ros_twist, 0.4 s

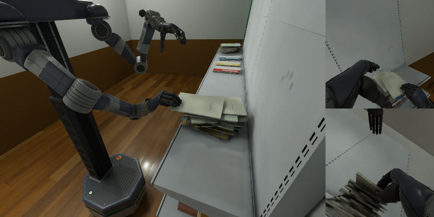R 583 55 101, 97 16 -20, 20 4 98, 0, tips 16 40 124, 20 55 125, 4 54 125, -13 52 122, -28 51 110. L 499 197 322, 27 -52 -81, -90 16 -40, 96, tips 15 12 123, 21 -106 124, 4 -106 125, -13 -107 122, -28 -104 102. Camera 772 -516 452, -36 76 -53, 92 39 -6

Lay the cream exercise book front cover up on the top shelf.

right_twist: {linear: {x: -0.001, y: -0.005, z: 0.071}, angular: {x: -0.04, y: -0.25, z: 0.03}}
right_gripper: {position: 0.000}
right_thumb: {thumb_x: 0.000, thumb_y: 0.000, thumb_z: 0.000}
right_index: {index_x: 0.000, index_y: 0.000, index_z: 0.000}
right_middle: {middle_x: 0.000, middle_y: 0.000, middle_z: 0.000}
right_ring: {ring_x: 0.000, ring_y: 0.000, ring_z: 0.000}
right_little: {little_x: 0.000, little_y: 0.000, little_z: 0.000}
left_twist: {linear: {x: 0.000, y: 0.000, z: 0.000}, angular: {x: 0.00, y: 0.00, z: 0.00}}
left_gripper: {position: 0.096}
left_thumb: {thumb_x: 0.000, thumb_y: 0.000, thumb_z: 0.000}
left_index: {index_x: 0.000, index_y: 0.000, index_z: 0.000}
left_middle: {middle_x: 0.000, middle_y: 0.000, middle_z: 0.000}
left_ring: {ring_x: 0.000, ring_y: 0.000, ring_z: 0.000}
left_little: {little_x: 0.000, little_y: 0.000, little_z: 0.000}
